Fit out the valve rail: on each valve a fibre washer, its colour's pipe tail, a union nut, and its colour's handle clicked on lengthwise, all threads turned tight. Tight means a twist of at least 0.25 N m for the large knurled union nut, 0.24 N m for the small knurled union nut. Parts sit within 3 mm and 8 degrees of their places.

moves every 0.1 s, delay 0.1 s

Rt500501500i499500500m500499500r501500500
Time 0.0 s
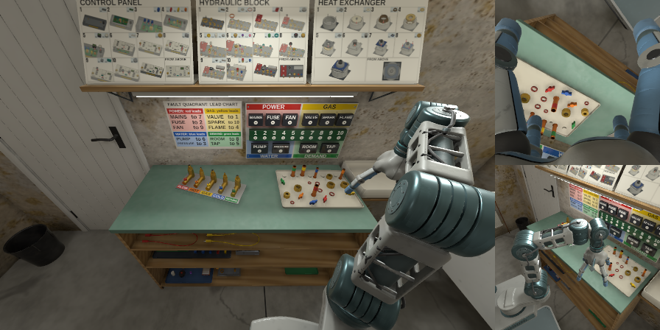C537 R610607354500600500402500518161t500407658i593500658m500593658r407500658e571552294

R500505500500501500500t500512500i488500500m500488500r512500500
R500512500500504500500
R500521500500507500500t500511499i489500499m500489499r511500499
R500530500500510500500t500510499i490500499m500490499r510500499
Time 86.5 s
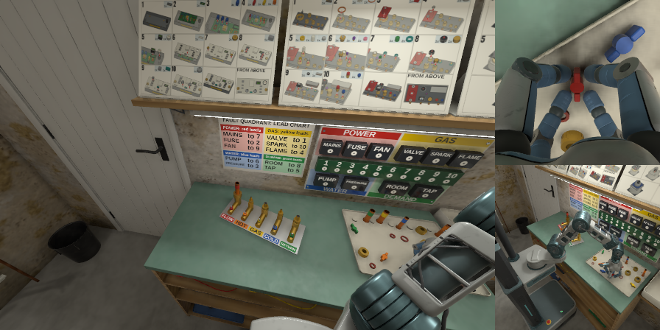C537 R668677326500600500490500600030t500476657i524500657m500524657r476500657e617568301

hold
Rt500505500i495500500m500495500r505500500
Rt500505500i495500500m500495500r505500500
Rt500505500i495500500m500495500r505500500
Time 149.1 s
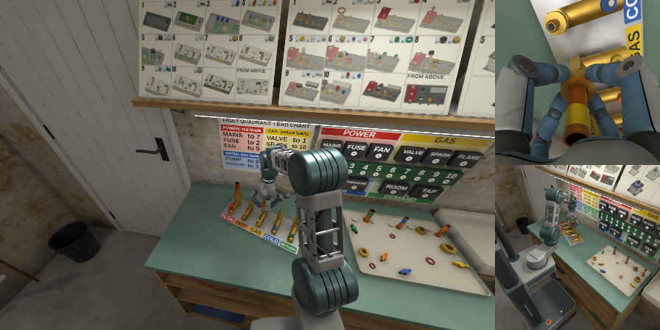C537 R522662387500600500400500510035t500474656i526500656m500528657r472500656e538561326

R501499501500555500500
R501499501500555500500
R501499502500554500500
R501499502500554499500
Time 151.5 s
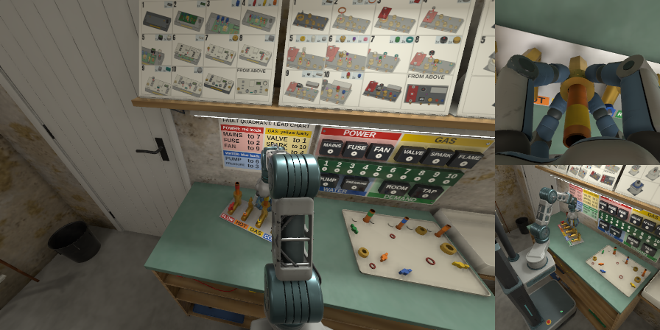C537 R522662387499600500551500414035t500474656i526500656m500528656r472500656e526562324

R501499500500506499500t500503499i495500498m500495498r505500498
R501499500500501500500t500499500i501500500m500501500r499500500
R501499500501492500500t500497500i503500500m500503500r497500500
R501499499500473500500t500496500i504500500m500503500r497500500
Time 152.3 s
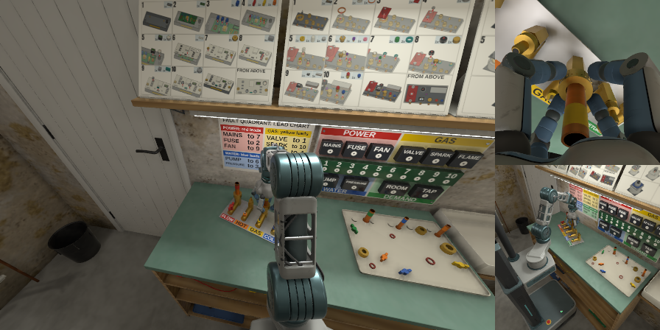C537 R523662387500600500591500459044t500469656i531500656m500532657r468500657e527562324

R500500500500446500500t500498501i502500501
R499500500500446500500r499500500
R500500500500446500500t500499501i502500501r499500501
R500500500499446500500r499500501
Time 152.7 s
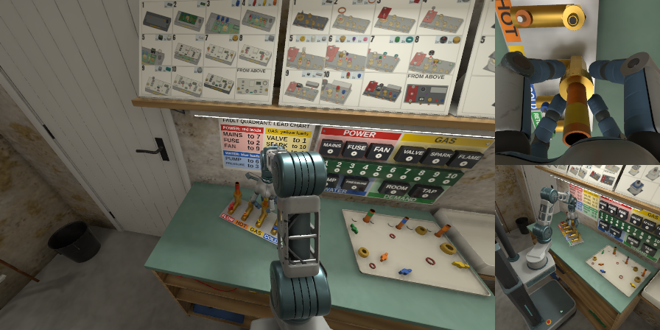C537 R522662387500600500593500536048t500467657i533500657m500533657r467500657e528561324

R500500500499445500500t500499500m500501500
R500500500500445500500i501500500r499500500
R501500500500446500500m500501501
R500500499500446500500
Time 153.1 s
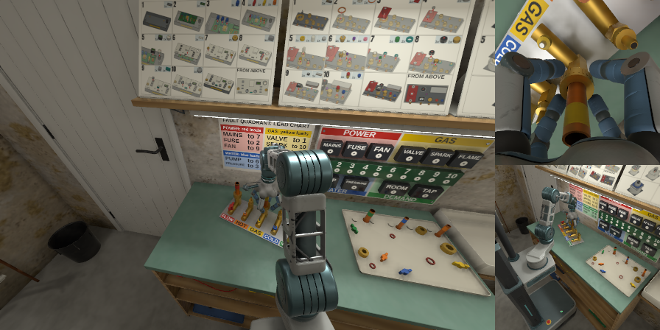C537 R523662387500600500539500592049t500466657i534500657m500534657r466500658e531561325

R500500500500446500500
R500499500500446500500
R500499500500446500500
R500500500499446500500
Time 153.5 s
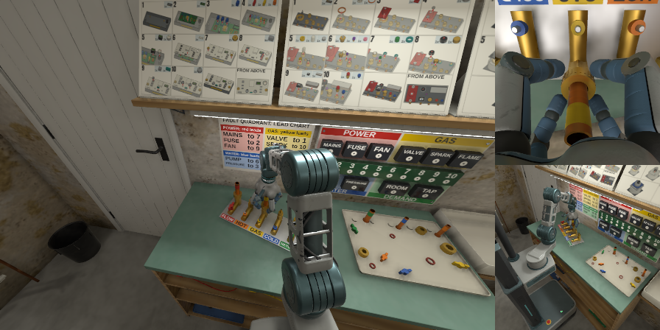C537 R522662387500600500461500592050t500466657i534500657m500535658r466500657e534560326

R500500500499445500500
R500500500500445500500
R500500500500446500500
R500500500500446500500
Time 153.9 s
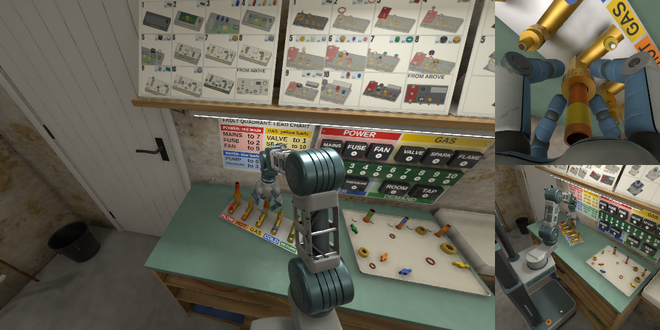C537 R523662387500600500407500536050t500466657i534500657m500535658r466500657e537561326

R500500500500446500500
R501500500500446500500
R501500500500446500500
R500500500500446500500
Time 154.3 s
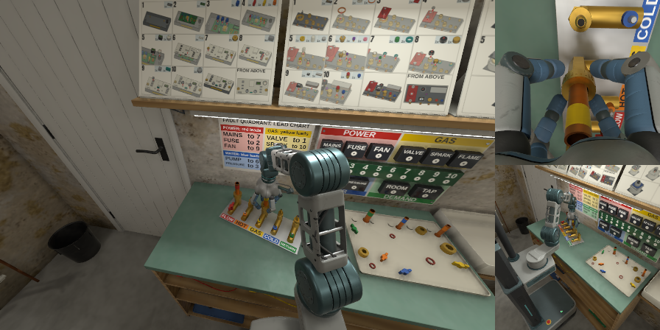C537 R523662387500600500409500459050t500466657i534500657m500535658r466500657e540561327

R499500500500446500500
R500499500500445500500
R501500500500448500500t500504500i496500500m500494499r505500500
R501500500500464500500
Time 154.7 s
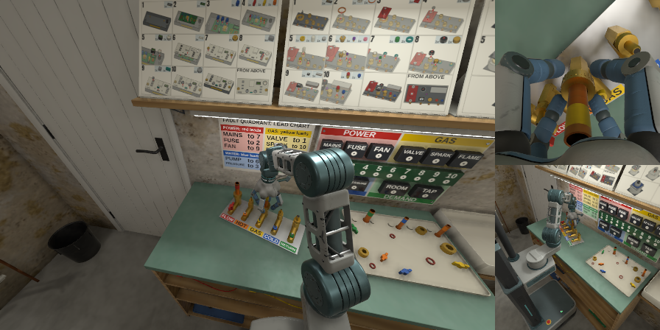C537 R523662387500600500466500406050t500466657i534500657m500535658r466500657e542562327

R500500500500482500500t500504500m500494500r505500500
R499500500500497501500t500504500i496500500m500495500r505500500
R500500500500509501500t500504500i496500500m500501500r500500499
R501500500500528500500t500501500i499500500m500497499r503500499
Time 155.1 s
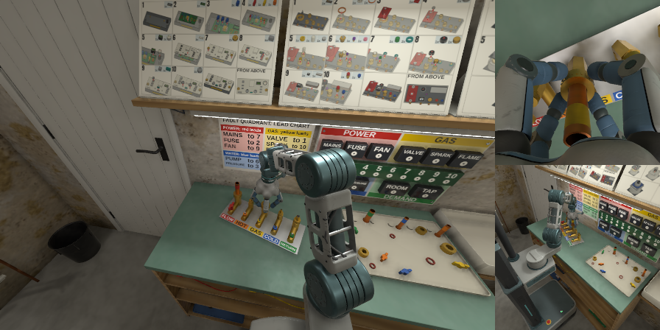C537 R522662387500600500487500401039t500471657i529500657m500529658r470500658e543562327

R500500500500545500500t500504498i493500497m500490496r510500496
R500500500500553500500t500508496i487500494m500482493r518500493
R500500500500554500500t500511495i483500492m500480491r520500491
R500499500500555500500t500511495i482500491m500478490r521500490
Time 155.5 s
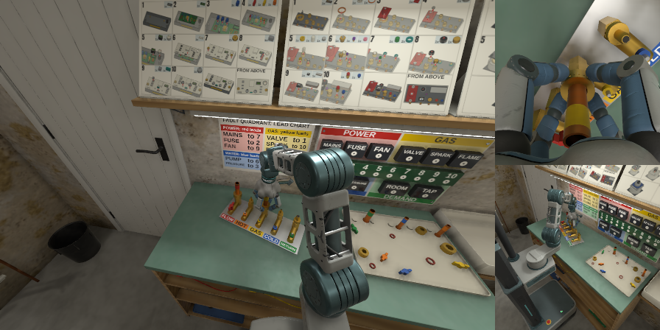C537 R522662387500600500430500428037t500473656i527500656m500529657r472500657e542562327

R500499500500555500500t500512495i481500491m500477489r522500490
R500499501500554500500
R500499501500554499500t500511495e489499499
R501499501500555500500
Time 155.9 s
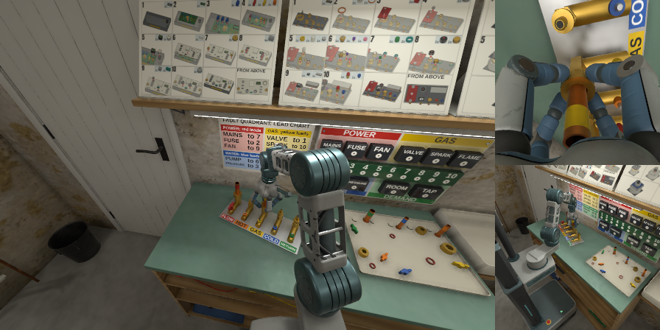C537 R522662387500600500400500499036t500473656i527500656m500528657r472500657e540561327

R501499501500555500500
R501499501500555500500
R501499501500555500500
R501499501500554500500
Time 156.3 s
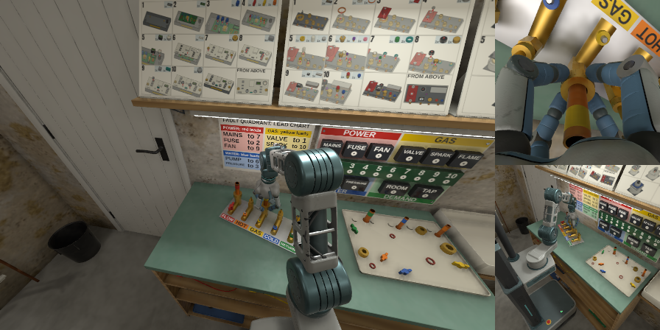C537 R522662387500600500423500564036t500473656i527500656m500528657r472500657e536561326

R501499501500554500500
R501499501500555500500
R501499501500555500500
R502499501500555500500
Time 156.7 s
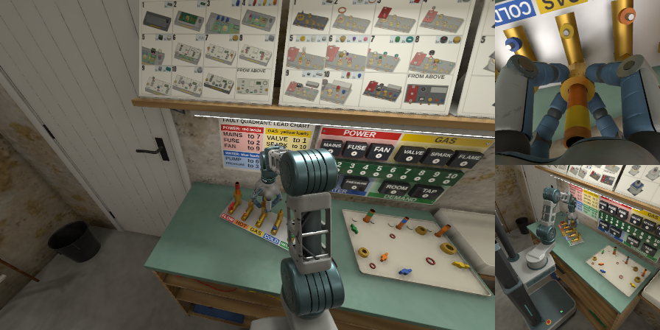C537 R522662387500600500502500600036t500473656i527500656m500528657r472500657e533561325

R502499501500555500500
R502499501500555500500
R502499501500555500500
R502499501500554500500
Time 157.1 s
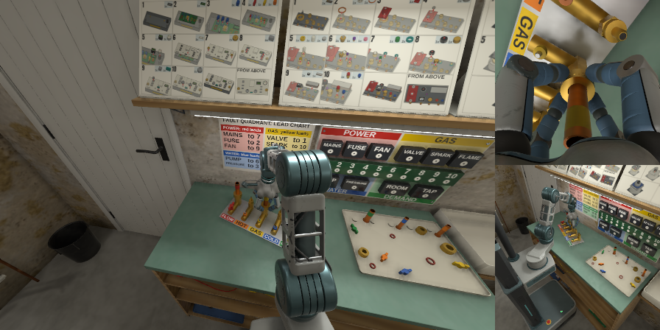C537 R522662387500600500573500568036t500473656i527500656m500528657r472500657e531561325

R502499501500554500500
R502499500500555500500
R502499500500555500500
R502499500500555500500
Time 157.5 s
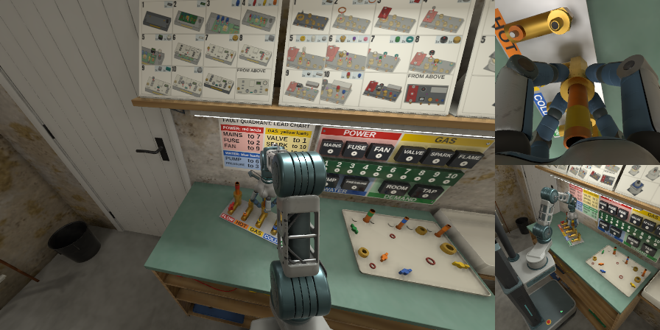C537 R522662387500600500600500495036t500473656i527500656m500528657r472500657e528561325

R502499500500555500500
R502499500500555499500
R502499500500551499500
R501499500500532500500
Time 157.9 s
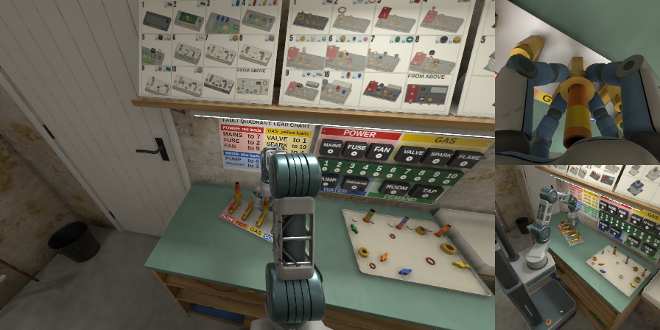C537 R522662387500600499567500425036t500473656i527500656m500528657r472500657e526562324

R501499500501512500500
hold
R501499500500500500500
hold
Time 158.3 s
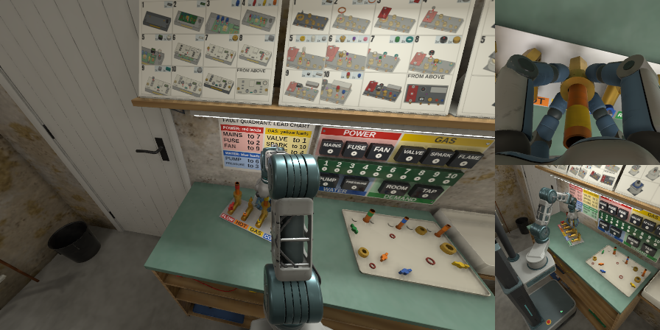C537 R522662387500600500551500414036t500473656i527500656m500528657r472500657e525562324

hold
R501499500500504500500t500509497i486500494m500483493r516500493
R501499500500507500500t500503499i495500498m500494498r506500498
R501499500500502500500t500499500i501500500m500501500r499500500
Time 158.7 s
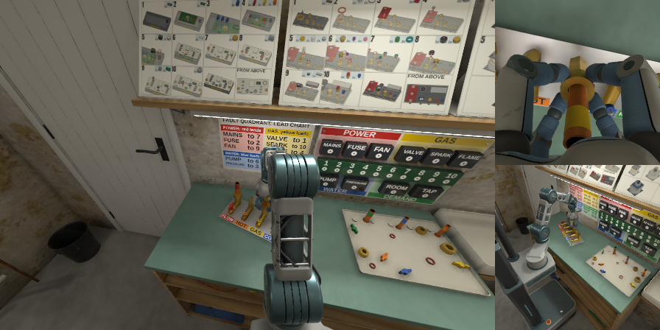C537 R522662387500600500548500412036t500473656i527500656m500528657r472500657e525563324

R501499500500492500500t500497500i503500500m500503500r497500500
R501499500501473500500t500496500i504500500m500503500r497500500
R500499499501455500500
R500500499500447500500t500499500i502500500
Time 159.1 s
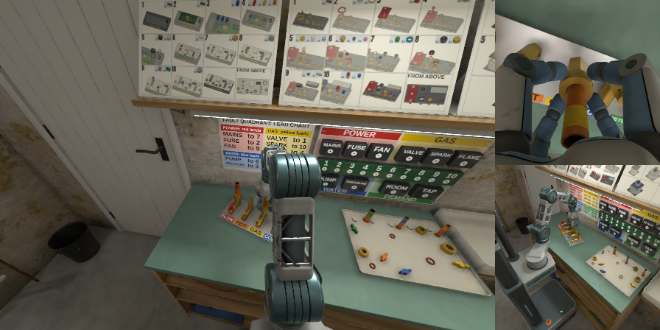C537 R523662387500600500568501426043t500469656i530500656m500531657r468500657e526562324

R500500500500446500500t500499500i501500500m500502500r499500500
R500500500500445500500t500499501i502500501m500502500r498500500
R500500500500445500500t500498501m500502500
R500500500500446500500i503500501
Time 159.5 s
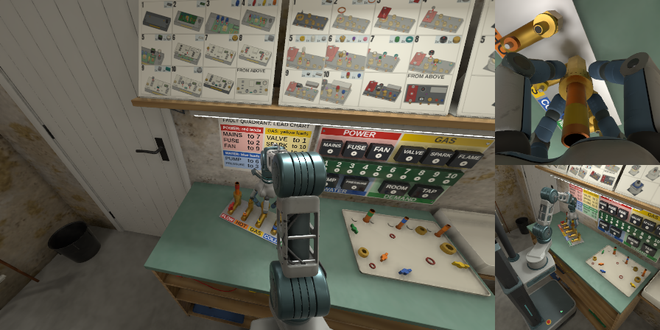C537 R523662387500600500600500497047t500468657i532500657m500533657r467500657e528561324

R500500500500446500500t500499500m500501500r499500500e502500501
R500500500500446500500t500499500
R499500500500445500500
R501500500500445500500
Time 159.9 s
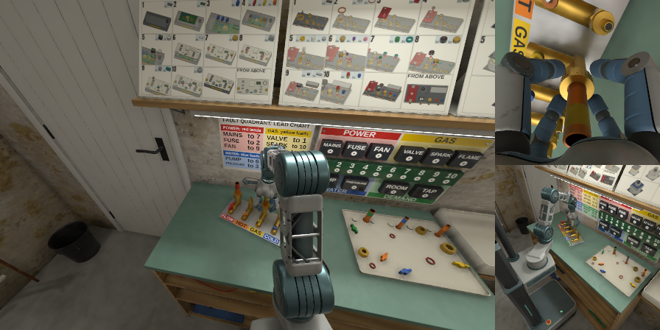C537 R523662387500600500578500562049t500466657i534500657m500534657r466500657e530561325

R501500500500446500500
R500500500500446500500
R500500500500446500500
R500500500500446500500
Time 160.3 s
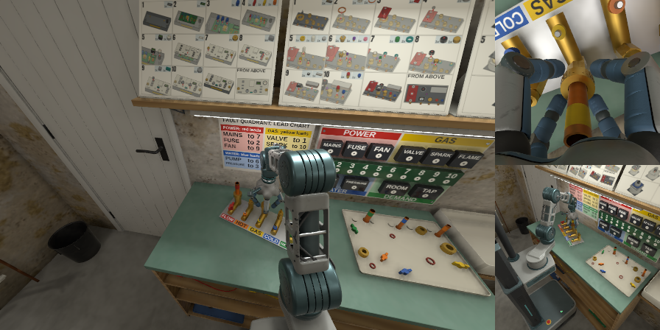C537 R523662387500600500500500600049t500466657i534500657m500534657r466500657e532561325

R500500500500446500500
R500500500500446500500
R500499500500446500500
R500499500500445500500
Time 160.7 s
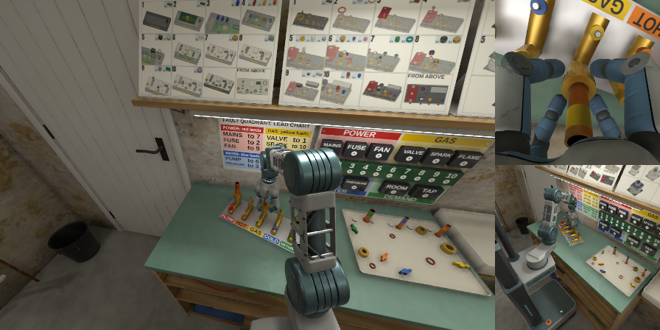C537 R523662387500600500436500577049t500466657i534500657m500534657r466500657e535561326

R500500500500445500500
R500500500500446500500
R500500500500446500500
R500500500500446500500
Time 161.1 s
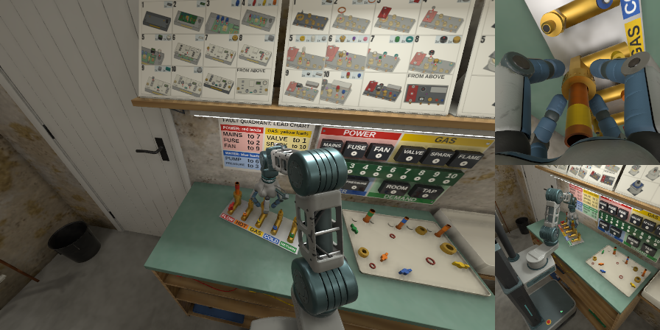C537 R522662387500600500400500498049t500466657i534500657m500534657r466500657e538561327

R500500500500446500500
R500500500500446500500
R500500500500446500500
R501500499500446500500
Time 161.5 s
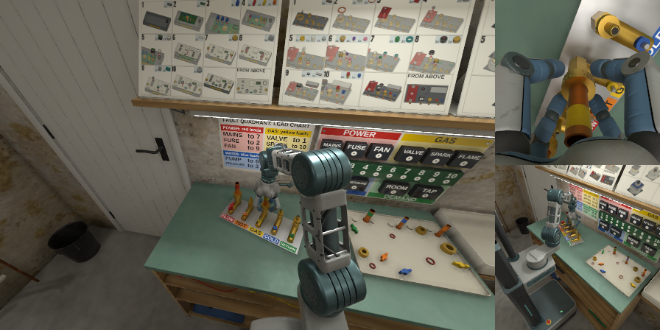C537 R522662387500600500432500427049t500466657i534500657m500534657r466500657e541562327

R501500499501448500500t500505500i496500500m500495500r505500500
R500500500501464500500
R500500500500482500500t500505500i495500500m500495500r505500500
R500500500500497500500t500504500i495500500m500495500r502500500
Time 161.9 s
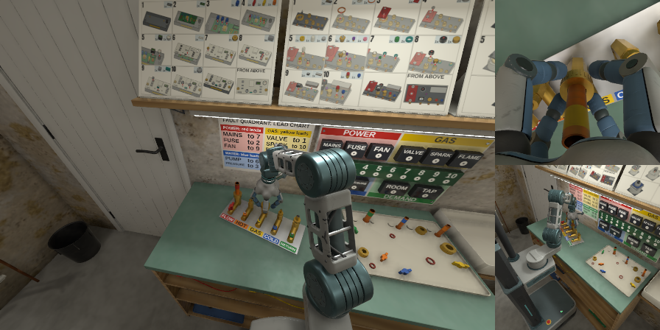C537 R522662387500600500487500401042t500470657i531500657m500531658r469500658e543562327

R500500500500508500500t500501500i499500500m500498500
R500500500500528500500t500506498i492500497m500490496r510500496
R500500500500545500500t500510496i486500494m500484493r517500493
R500500500500553500500t500510495i485500493m500483492r517500492
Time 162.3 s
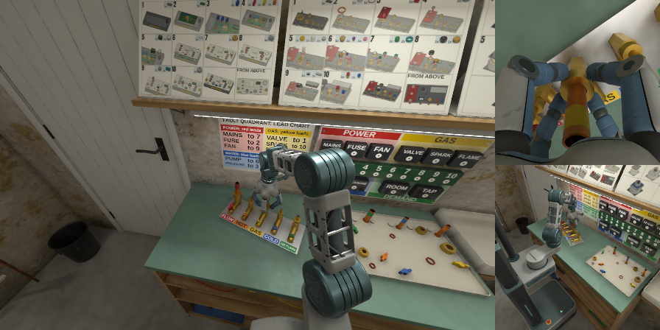C537 R522662387500600500463500407037t500473657i527500657m500529657r471500657e543562327

R500499500500554500500t500511495i484500493m500481491r518500492
R500499501500555500500t500512494i482500491m500479490r520500491
R501499501500555500500i481500491m500479490
R501499501500555500500r520500491
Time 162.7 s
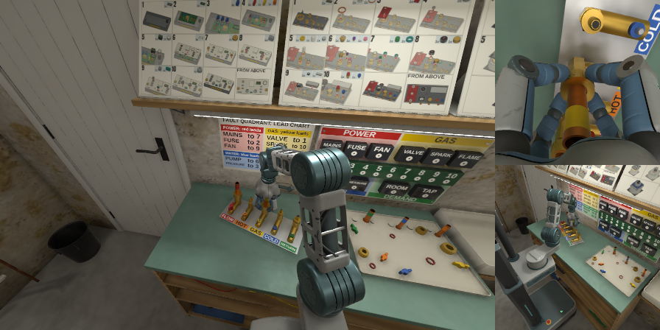C537 R522662387500600500408500461035t500474656i527500656m500528657r472500656e541561327

R501499501500554500500e490498498
R501499501500554500500
R501499501500555499500
R501499501500555499500
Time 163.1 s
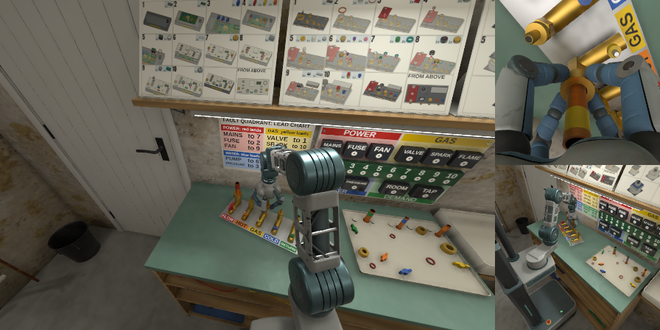C537 R523662387500600500404500529035t500474656i526500656m500528657r472500656e537561327

R501499501501555500500
R501499501501555500500
R501499501500555500500
R501499501500554500500
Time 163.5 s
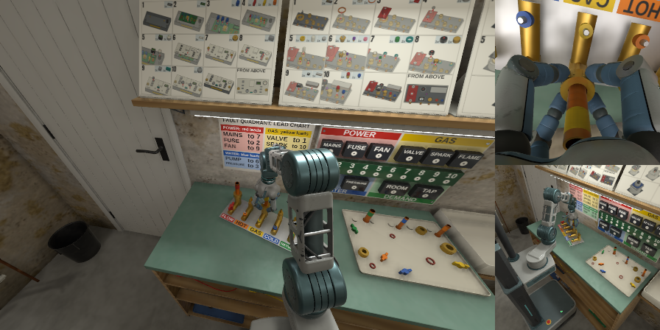C537 R522662387500600500454500589035t500474656i527500656m500528657r473500656e534561326

R502499501500554500500
R502499501500555500500
R502499501500555500500
R502499501500555500500
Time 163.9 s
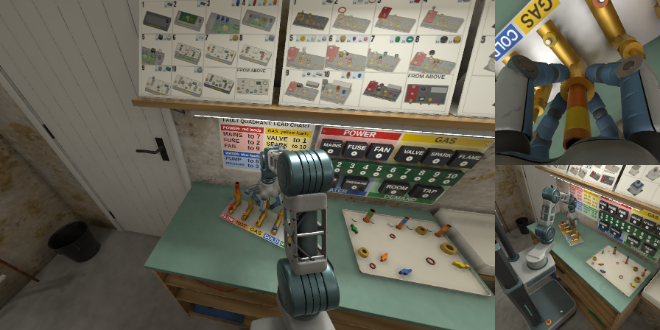C537 R522662387500600500541500591035t500473656i526500656m500527657r473500656e532561325

R502499501500555500500
R502499501500555500500
R502499500500555500500
R502499500500554500500
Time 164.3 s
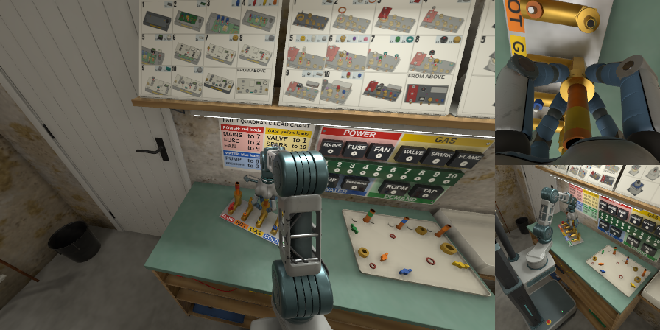C537 R522663387500600500594500534035t500473656i526500656m500527657r472500656e529561325

R502499500500554500500
R502499500500555500500
R502499500500555500500
R501499500500555499500
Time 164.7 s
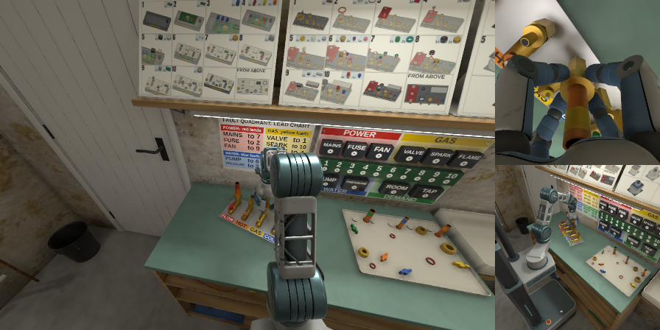C537 R522663387499600500590500457035t500473656i526500656m500527657r472500657e527562324

R501499500500551499500
R501498500500532500500
R501498500500512500500
hold
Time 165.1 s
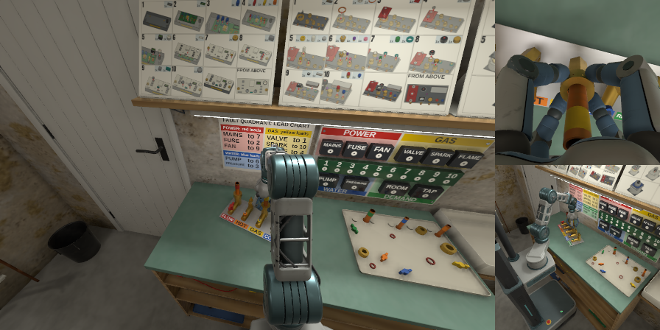C537 R522663387500600500552500414035t500473656i526500656m500527657r472500657e525563324

hold
R501499500500504500500t500509497i486500494m500484493r515500494
R501499500500507500500t500503499i495500498m500494498r505500498
R501498500500502500500t500499500i501500500m500501500r499500500
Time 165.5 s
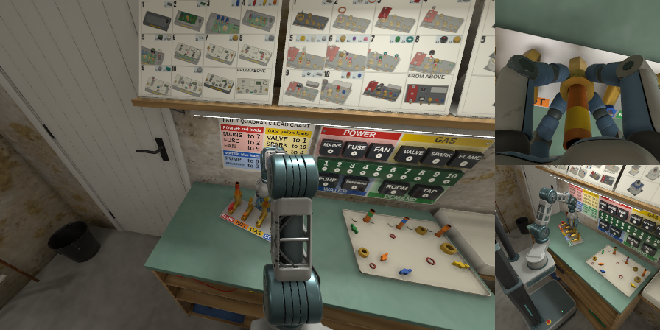C537 R522663387500600500548500412036t500473656i526500656m500528657r472500657e525563324

R501499500500492500500t500497500i503500500m500503500r497500500
R501499500500473500500t500496500i504500500m500504500r497500500
R500499500500455500500
R500500500500447500500
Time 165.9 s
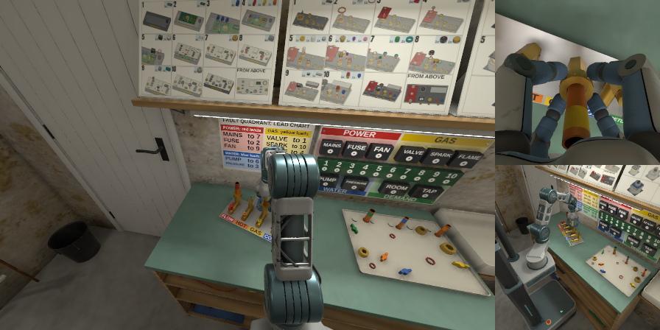C537 R523662387500600500568500427043t500469657i530500656m500531657r468500657e525563324

R500500499500445501500
R500500499500445501500t500499500i502500500m500502500r499500500
R500500500500445500500t500498501i503500501r498500500
R500500500500445500500
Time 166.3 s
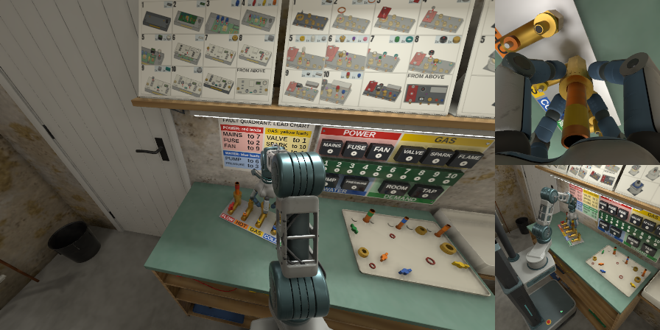C537 R523662387500600500600500498046t500468657i532500656m500533657r468500657e528562325

R500500500500445500500i502500501
R501500500500446500500t500499500
R500500500500446500500
R500500500500445500500i501500500
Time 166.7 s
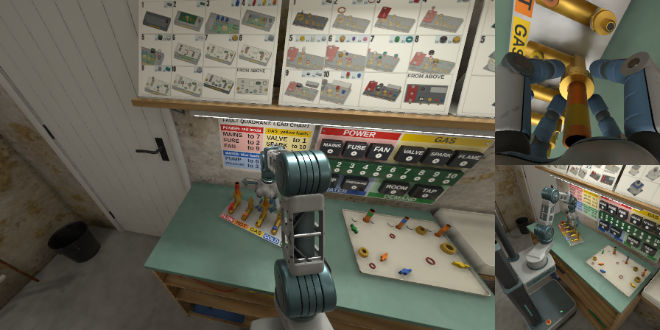C537 R523662387500600500571500571049t500466657i534500657m500534657r466500657e530561325

R500500500500445500500
R500500500500445500500
R500500500499448500500t500505500i495500500m500496500r504500500
R500500500499464500500i495500500
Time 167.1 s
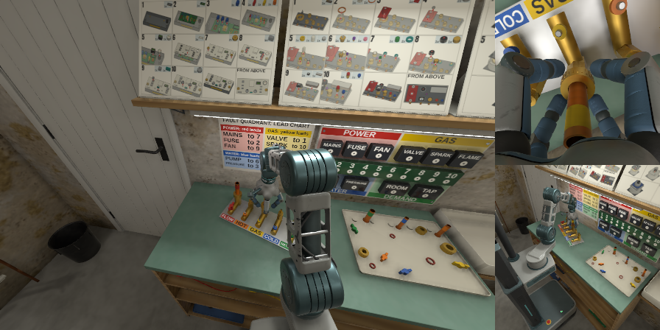C537 R523662387500600500498500600049t500466657i534500657m500534657r466500657e533561326

R500500500500482500500t500505500m500496500
R500500500500497500500t500504500i499500500m500496500r504500500
R500499500500509500500t500501500i501500500m500496500r504500500
R500500500500528500500t500505498i491500497m500493498r507500498
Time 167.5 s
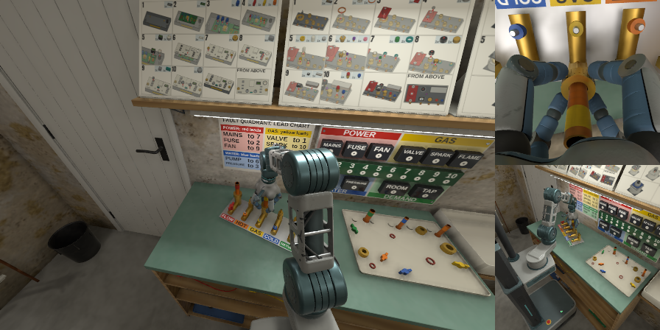C537 R523662387500600500476500597040t500471658i531500658m500530657r471500657e534561326

R500500500500545500500t500509496i483500494m500486494r512500495e491501498
R500500500500554500500i485500494m500488495
R500500501500553500500t500509496i485500494m500487494r512500494
R501500501500534500500t500510496i485500494m500486494r514500494
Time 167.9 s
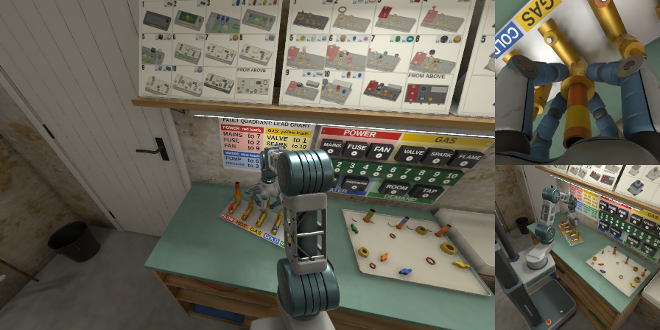C537 R523662387500600500539500592036t500472657i528500657m500527657r473500657e532561326

Rt500512495i483500492m500484492r516500492
R501499500501503500500t500513494i481500491m500482491r518500491
Rt500514494i480500491m500481491r519500491
hold
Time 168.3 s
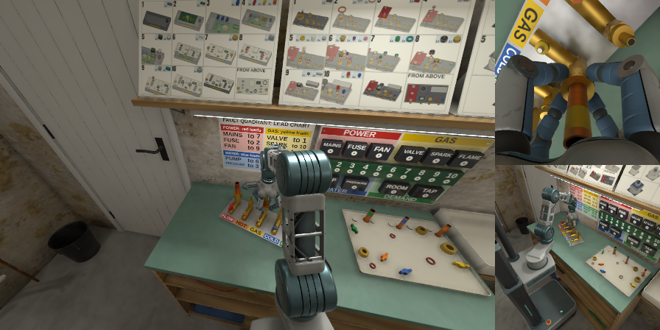C537 R522662387500600500556500583036t500473656i528500657m500527656r473500656e531561325

hold
hold
R501499501500516500500
R501499501500528500500
R501499501500522500500
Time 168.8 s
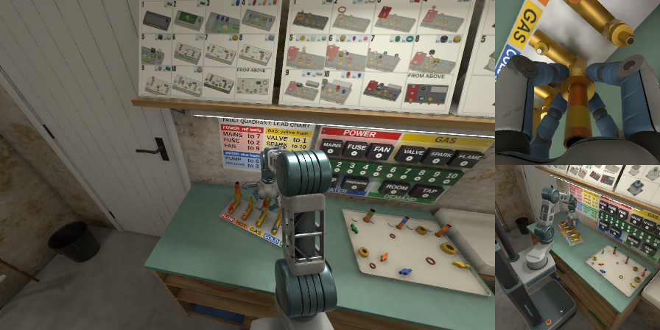C537 R522662387500600500561500579036t500473656i528500657m500527656r473500656e530561325

R501499501500510500500
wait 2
Rt500510496i485499494m500485494r514499494
Rt500503499i495500498m500495498r505500498
Rt500499500i501500500m500501500r499500500
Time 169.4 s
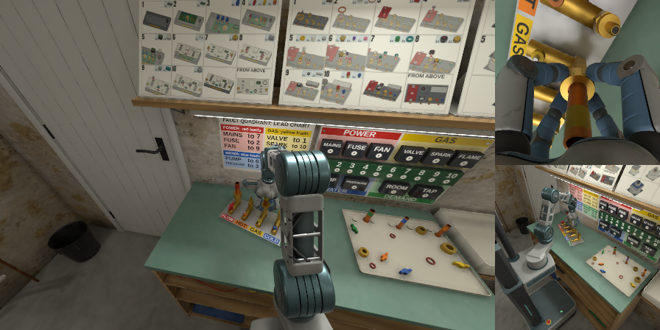C537 R522662387500600500574500567036t500472657i528500657m500527656r473500656e530561325

Rt500497500i503500500m500503500r497500500
Rt500497500i504500500m500505500r495500500
hold
Rr498500500
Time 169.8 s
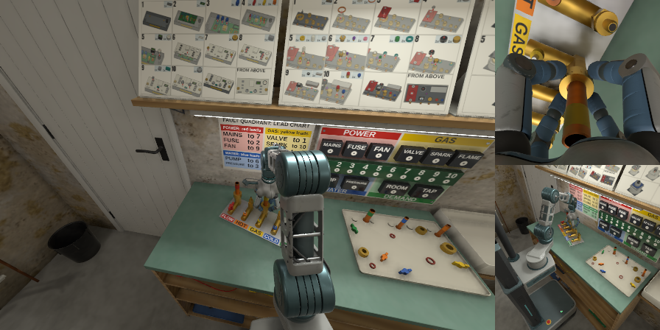C537 R523662387500600500575500566042t500468657i531500657m500529657r471500656e530561325

Rt500500499
hold
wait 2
R500493499
R500483499t500499501m500501500r499500500
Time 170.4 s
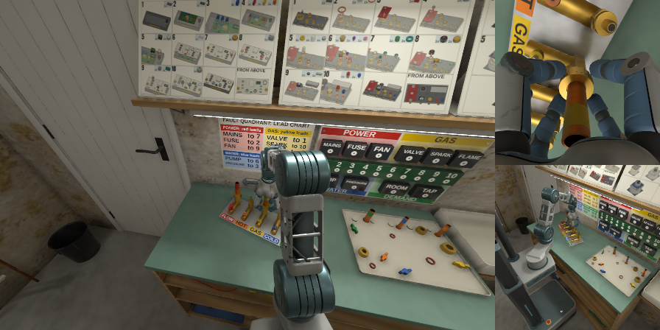C537 R523662387500600500576500565046t500467656i533500657m500532657r468500656e530561325

R500469500t500498501i501500500m500502501r498500501
R500458500
R503451499r498500501
R508452497t500505500i495500500m500496500r504500500
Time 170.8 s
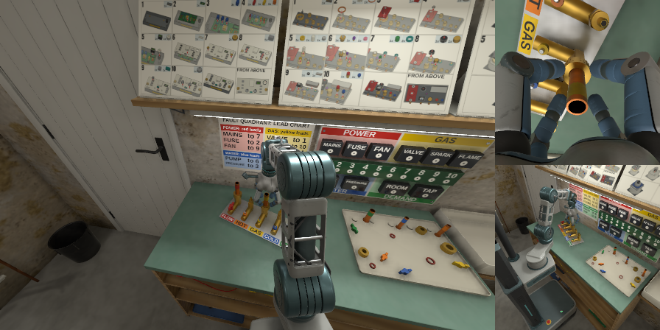C537 R523650387500600500576500565049t500466657i534500657m500534657r467500657e531559320

R524469492499501500500t500510500i490500500m500495500
R540489486t500504500i496500500m500495500r505500500
R550503483499501500500t500505500i495500500m500495500r504500500
R552507482500501500500i497500500m500495500r504500500
